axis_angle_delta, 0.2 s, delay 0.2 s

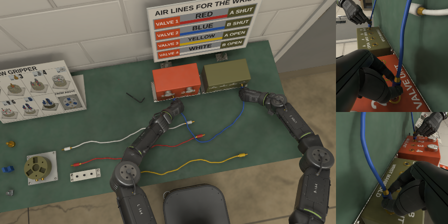R 676 -296 53, 74 0 -67, 0 100 0, 3, tips 13 29 104, 13 51 106, 5 38 52, -9 36 47, -18 35 42. L 676 47 55, 74 0 -67, 0 100 0, 3, tips 14 -30 104, 13 -52 106, 5 -38 52, -9 -36 47, -19 -35 43. Base. Camera 348 141 1263, 23 -4 -97, -18 -98 0

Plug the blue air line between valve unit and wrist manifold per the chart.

right position: 0.2 -0.2 0.5; rotation: 0.02 -1.00 0.02 7.2; gripper: 0.0; thumb: 0.1 1.3 -0.4; index: 0.2 -1.3 -0.5; middle: 0.0 0.0 0.0; ring: 0.0 0.0 0.0; little: 0.1 -0.1 0.1
left position: 0.2 0.5 0.3; rotation: 0.02 -1.00 -0.03 7.4; gripper: 0.0; thumb: 0.0 -1.6 -0.6; index: 0.3 1.8 -0.6; middle: 0.0 0.0 0.0; ring: 0.0 0.0 0.0; little: 0.0 0.0 0.0
base: 0.0 0.0 0.0
